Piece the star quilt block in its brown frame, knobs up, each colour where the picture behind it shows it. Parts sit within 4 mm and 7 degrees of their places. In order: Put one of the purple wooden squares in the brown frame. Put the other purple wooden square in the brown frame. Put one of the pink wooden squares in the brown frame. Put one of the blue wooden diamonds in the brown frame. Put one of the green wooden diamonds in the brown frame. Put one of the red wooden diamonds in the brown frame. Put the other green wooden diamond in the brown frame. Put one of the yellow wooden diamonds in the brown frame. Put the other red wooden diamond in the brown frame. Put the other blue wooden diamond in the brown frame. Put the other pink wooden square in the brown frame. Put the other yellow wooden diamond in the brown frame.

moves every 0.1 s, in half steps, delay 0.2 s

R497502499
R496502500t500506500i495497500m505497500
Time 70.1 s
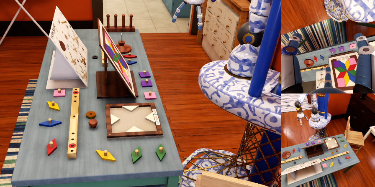C532 R567633626499600500437499423142t500418647i571541647m429541647e622543576

R494504501t500512500i490494500m510494500
Rt500511500i490494500m510494500
R496504500t500509499i491495499m509495499
Rt500506500i491495500m509495500
Rt500505500i490495500m510495500
Rt500506500i490494500m510494500
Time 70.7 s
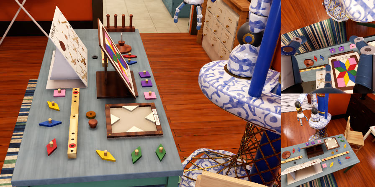C532 R567633626499600500437499423122t500431647i559534647m441534647e622543576

Rt500507500i490494500m510494500
Rt500508500i490494500m510494500
R493504499t500508500i490494500m510494500
Rt500508500i490494500m510494500
R494504501t500508500i490494500m510494500
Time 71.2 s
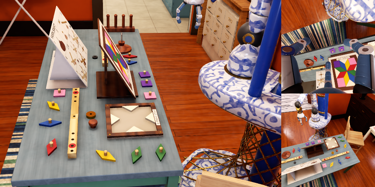C532 R567633626499600500437499423093t500441647i545526647m455526647e622543576

Rt500509500i489494500m511494500
Rt500510500i489494500m511494500
Rt500512500i489494500m511494500
Rt500512500i495497500m505497500
Rt500512500i495497500m505497500
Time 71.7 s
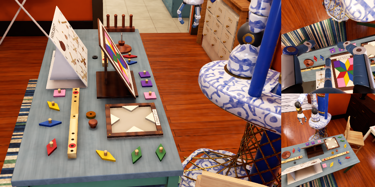C532 R566633626499600500437499423061t500454647i530517647m470517647e621543576

R493508499500496500500t500513500i497498500m503498500
R486516498500490500500t500502499i496498499m504498499
R468534498499478498500t500504498i491495497m509495497
R448556499501466497500t500504500i499499500m501499500
R430576499502456499500t500505500i497498499m503498499
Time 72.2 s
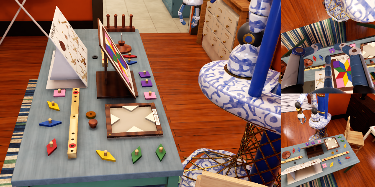C532 R565635626499600500440499420037t500471647i522513647m478513647e620543577

R420588497501450502500t500506499i496497498m504497498
R413596496501444502500t500501501i503502501m497502501
R411596497500444500500t500500501
R411598495500442500500i505503502m495503502
R411596495501442502500
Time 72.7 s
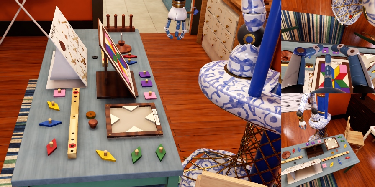C532 R548654625500600500476500403025t500477646i517509645m483509645e598546585

R413596496502444504500
R418594496501446502500
R429584497499452503500
R442572500499460503500
R460552500501472502500
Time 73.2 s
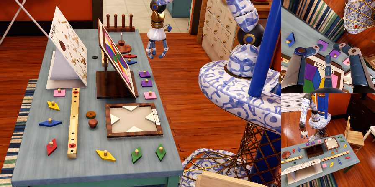C532 R525679623502600500528499404033t500475647i521512647m479512647e572561596

R475536499501482502500
R487524500501490502500
R494516501501494502500
hold
hold
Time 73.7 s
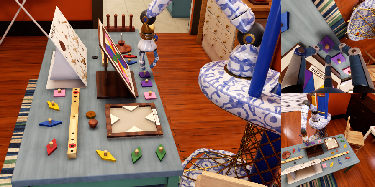C532 R516692623501600500550499413033t500475647i521512647m479512647e562571600

R496506500t500501500i499500500m501500500
R493518499t500507500i495497500m505497500
R490530498t500512500i490494500m510494500e499504507
R491534500t500503499i496498499m504498499e497506508
R494530501t500506497i491495496m509495496e503502512
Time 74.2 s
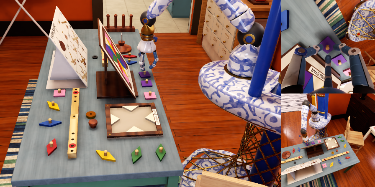C532 R516694623500600500551500414030t500477647i520512647m480512647e562572601

R496520502t500504500i497498500m503498500e510496511
Rt500502500i498499500m502499500e513490509
R497506499t500503499i496498499m504498499
Rt500506496i491495494m509495494
hold
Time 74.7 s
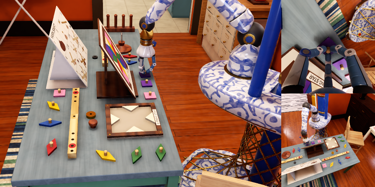C532 R515699623500600500551500414012t500486646i512507646m488507646e559575601

Rt500507497i491495495m509495495
R496502502i492496496m508496496
R496490502
R496476497
R496460482500502500500m508495496
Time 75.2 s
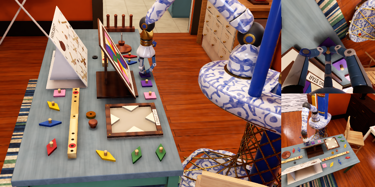C532 R515699623500600500551500414009t500487645i511506644m489506644e559575601

R496452464
R495458436500504500500
R494470411
R493482394499504498500
R493490385499504498500e520470441
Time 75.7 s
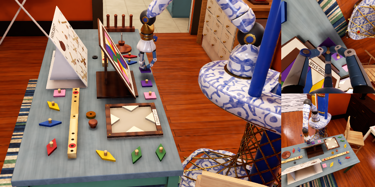C532 R515689615500600500550501413009t500488645i511507645m489506645e563568595

R495496380499504498500e519474439
R494498383500504500500e520476446
R493500381498504501500e521480447
R493498381498504501500
R495498380499504498500
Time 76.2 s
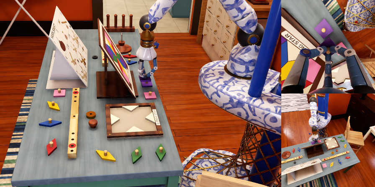C532 R515685584500600501546501411009t500488645i511507645m489506645e565563578

R494502383499504498500
R494508392500504500500
R494516405498504501500
R493528427
R495536453500502500500
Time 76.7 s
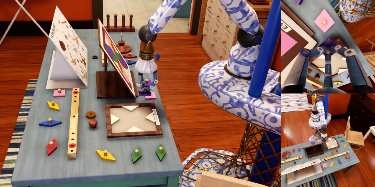C532 R515685553500600501543501410009t500488645i511507645m489506645e565564562

R496534478500502500500t500505498m507497497
R496526493
R496518500
R497512499
Rt500506497i495495497
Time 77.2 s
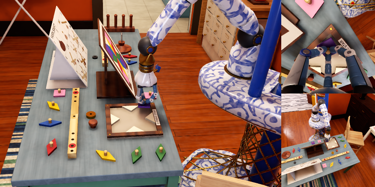C532 R515692542500600500541500409007t500488645i509507644m491506645e561569556

hold
hold
hold
hold
Rm506495496
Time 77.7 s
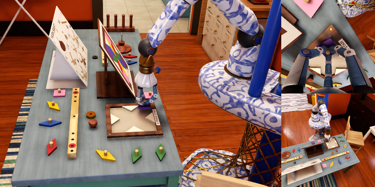C532 R515693542500600500541500409007t500487645i510505644m491507645e561570556

R496504500
hold
hold
R499506498500492500500t500507497i494497497m505494497
R501510497500482500500
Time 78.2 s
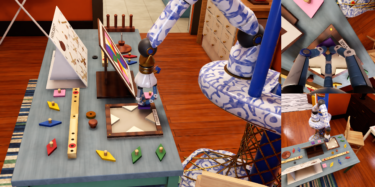C532 R515693542500600500541500409007t500487645i510505644m491507645e561570556

R502514495500478500500
R502514495499478498500
R500512496499486498500
R497510499500494500500
R497512499
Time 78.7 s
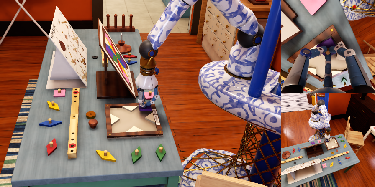C532 R516695541500600500554500416007t500488646i510506644m490506645e560571557

R497512499
R496514502
R499514503m506494495e513486498
R498512501
hold
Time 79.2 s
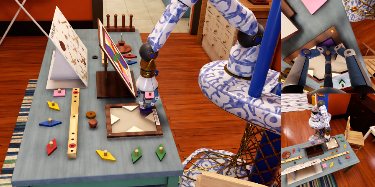C532 R516697541500600500556500417007t500488646i510506644m490506645e558572557

hold
hold
Rt500504498i497498499m503496498
Rt500501500i499500500m501500500
Rt500499500i501500500m499500500
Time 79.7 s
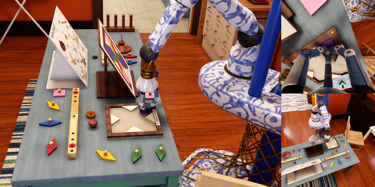C532 R516698541500600500556500417007t500488646i509506644m490506644e558572556

Rt500498500i501501500m499501500
Rt500498500i502501500m498501500
Rt500497500i503501500m498501500
Rt500491500i508504500m492504500
Ri508504501m492504501
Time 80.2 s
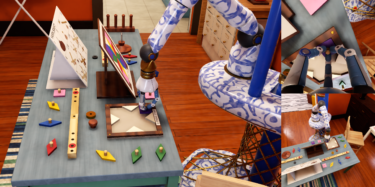C532 R516698541500600500556500417011t500485646i511507645m488507645e558572556

Rt500493500i507504501m493504501
Rm496502501
R496498500i503501501
R496488500t500499501i502501501m498501501
R498476505
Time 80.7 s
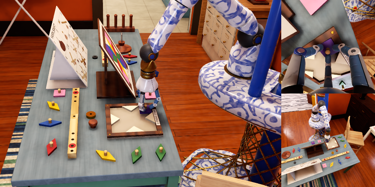C532 R516698541500600500556500417029t500476646i519511646m481511646e558572556

R499464516
R498462537
R499470565
R500480591
R502490608
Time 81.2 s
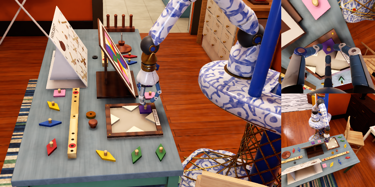C532 R517691545499600500556500417033t500475647i521512647m479513647e562567559

R504498616
R503504619
R504506616e518486560
R504510612e517490556
R503514597
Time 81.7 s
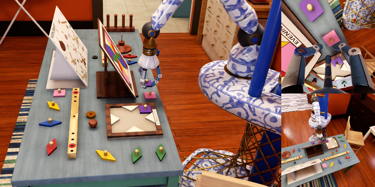C532 R518687571499600500556500417033t500475647i521512647m479513647e565563576

R499520576
R500522554
R500522531
R498518514
R496514506
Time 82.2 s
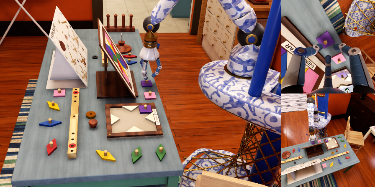C532 R519691597500600500556500417033t500475647i521512647m479513647e564565588

hold
hold
hold
R491520500499500498500t500506500i496498500m504497500
R487534502t500512500i491495500m509494500
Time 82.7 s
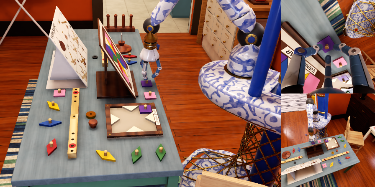C532 R519693600499600500556501417033t500475647i521512647m479513647e563567589

R490536503t500508500i494497500m506496500
R496528500t500505498i494496498m506497498
R497520499t500503500i498499500m502499500
Rt500501500i499499500m501500500
Rt500504499i496498498m505497498
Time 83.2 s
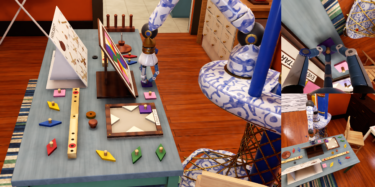C532 R518700600500600500556500417015t500485646i514508646m486508646e559571590

Rt500502500i499499500m502499500
R496504500t500501500i499499500m501499500
Rt500504498i496498498m504498498
Rt500506496i492495495m508495495
Rt500506497i492496496
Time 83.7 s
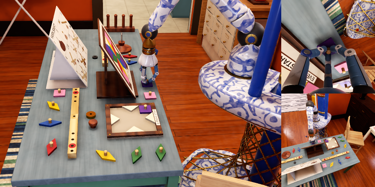C532 R518700600500600500556500417011t500488646i513507646m488507646e558571590

R497496499m508496496
R497482499t500505498i493496497
R496464491t500506498
R493450477i492496496
R490446452t500506497m508496496
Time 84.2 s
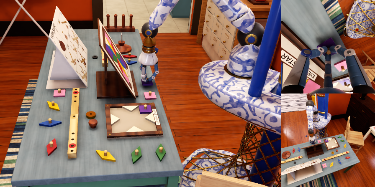C532 R518697600500600500556500417007t500489645i511506645m489506645e559570590

R487454424i491495496m508495496e540460454
R483466401e531468445
R480476387
R475484381500502500500
R469494382
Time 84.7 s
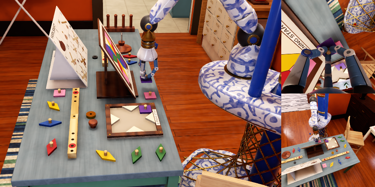C532 R516685584500600500556500417007t500490645i511506645m489506645e565563580

R461498379
R455500382
R453504385
R448508385
R445510384e489526445
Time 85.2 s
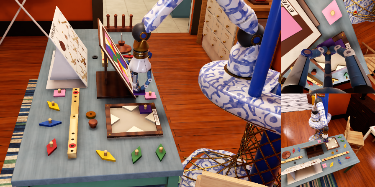C532 R507682549500600500555500417007t500489645i511506646m489506645e562566564

R445510387
R445514389
R447522397
R454532411
R467542436
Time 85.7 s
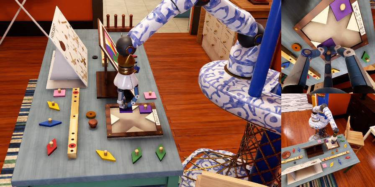C532 R495684518501600500555500417007t500489645i511506646m489506645e554580549

R477544462499500503500
R486536485
R492526497
R493516499
R493510499
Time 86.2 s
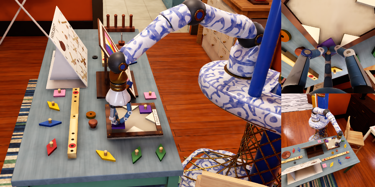C532 R489693507500600500555500417007t500489645i511506646m489506645e549595540

hold
R495504498
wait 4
R494504496
hold
Ri491495494m509497495
hold
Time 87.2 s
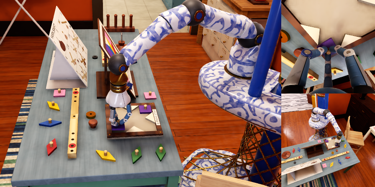C532 R489694507500600500555500417007t500489645i511506646m489506645e549596540

hold
R497508499500498500500
R499510498500496500500
R499512498
R496512497
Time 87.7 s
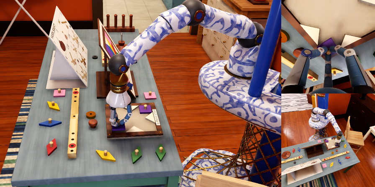C532 R490695507500600500556500417007t500490645i511506645m490506645e549596540

R495512498
R494512496
R491514495
R491514495
R493512495
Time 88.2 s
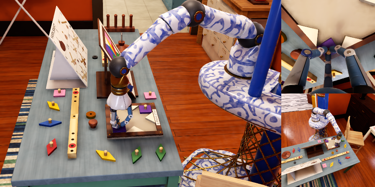C532 R490697507500600500557500418007t500490645i511506645m490506645e549597540

R494508496
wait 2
Rt500503499i495497498m504498498
Rt500499500i499500500m501500500
Ri501500500m499500500
Rt500498500i501501500m499501500
Rt500498500i502501500m498501500
Rt500497500i502501500m498502500
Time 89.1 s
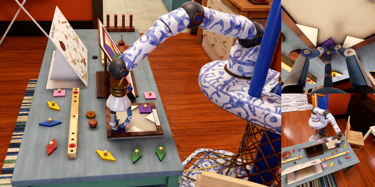C532 R490698506500600500557500418011t500488646i512507646m488507646e548598540

Rt500490500i508505500m492505500
Rt500490501i508505501m492504501
Rt500492501
Rt500496501m496502501
Rt500498500
hold
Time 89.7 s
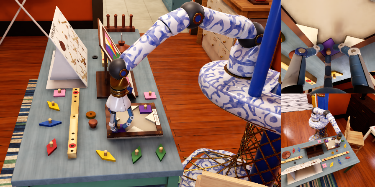C532 R490698506500600500557500418031t500476647i520512646m480512646e548598540

R495496498
R495486498
R496470502
R501454511
R511448532e535416521
R524454557i501500500e540404536
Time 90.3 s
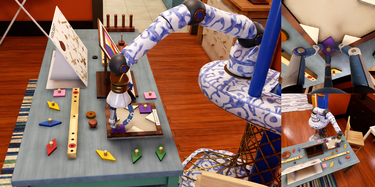C532 R490693507499600500557500418033t500475646i521512646m479512647e549595540

R536470578501500497500e543402550
R546484598e545406560
R551494609e549414563
R555500616e550422565
R557504617e550430565
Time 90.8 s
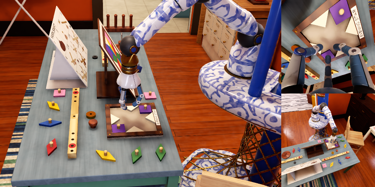C532 R499684526499600500557500418033t500475646i521512646m479512647e556577550

R556504615e549440563
R555508613e546448562
R554514610e542458559
R544522594e532470551
R533532573e518484540
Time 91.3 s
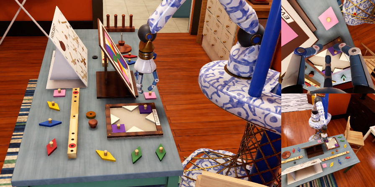C532 R515684558499600500557500418033t500475646i522512646m479512647e564564566

R521536548e507494528
R510534524e503498516
R503526510e504496509
R497516504e508494507
R496510500e512490505
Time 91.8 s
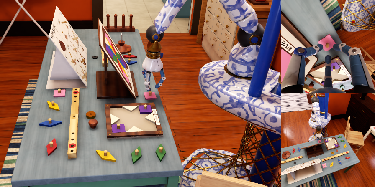C532 R522692572500600500557500418033t500475646i522512646m479512647e564563574

Re514488506
hold
hold
hold
R493516499t500502500i498499500m502499500
R490530498t500508500i493496500m507496500
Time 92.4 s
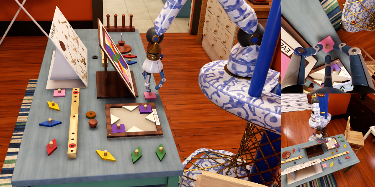C532 R522693572500600500557500418033t500475646i522512646m479512647e563564574

R491532500499500498500t500511500i490494500m510494500
R496528500t500502499i497499499m503498499
R497518499t500505498i493496497m508496497
R497510499t500504500i497498500m503498500
Rt500502500i497499499m503499499
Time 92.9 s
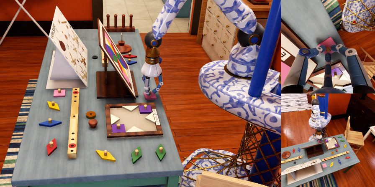C532 R521699572501600500557500418016t500484646i514508647m486508647e559568574

Rt500503499i495497498m505497498
Rt500506496i491495494m509495494
Ri492495495m508495495
Rt500506497i492495496m508495496
hold
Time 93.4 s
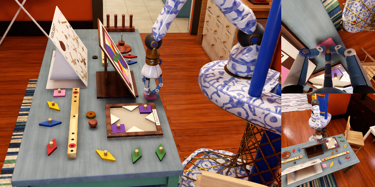C532 R522699572500600500557500418010t500486645i511506645m489506645e559569574

R496494500
R495480498
R496466487
R496454469
R494454443e549460472
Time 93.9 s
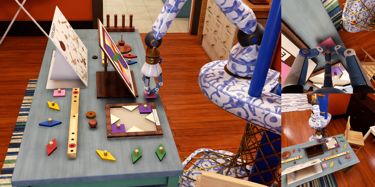C532 R521697572500600500557500418009t500486645i511506645m490506645e560567574

R493464412500502500500e542468455
R492478388
R492488379
R492496375
R493498372500502500500
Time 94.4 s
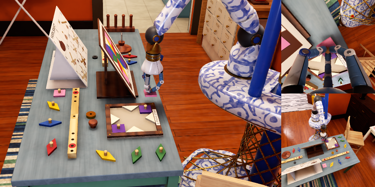C532 R521686554500600500556500417009t500486645i511506645m490506645e567562564

R492502375
R492508379
R493520399
R494534425498502501500e507514459
R494540456e506510472
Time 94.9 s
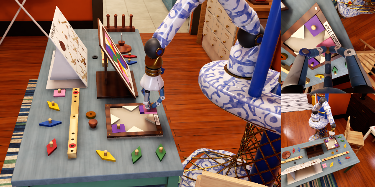C532 R521685521500600501555501417009t500486645i511506645m490506645e566567548

R495536480
R496526495
R497516499
hold
R496504500
